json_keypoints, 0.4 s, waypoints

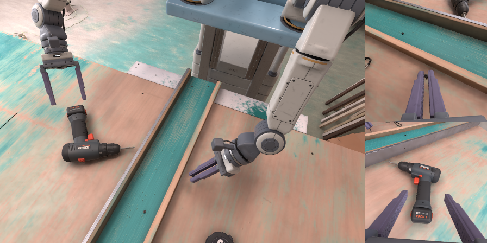R 784 -407 125, 58 46 -67, 70 -70 12, 76. L 831 39 47, 37 -56 -74, -84 -55 0, 7. Camera 1069 71 659, -54 -19 -82, -38 92 4
{"right": {"points": [714.1, -462.5, 205.3, 749.8, -372.9, 119.2, 817.3, -440.5, 130.6]}, "left": {"points": [786.6, 105.9, 135.5, 819.4, 31.0, 46.6, 842.3, 46.1, 46.6]}}

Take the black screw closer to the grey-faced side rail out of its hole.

{"right": {"points": [714.1, -462.5, 205.2, 749.9, -373.0, 119.1, 817.3, -440.6, 130.5]}, "left": {"points": [774.8, 123.3, 119.8, 810.9, 50.6, 30.8, 827.6, 61.6, 30.8]}}
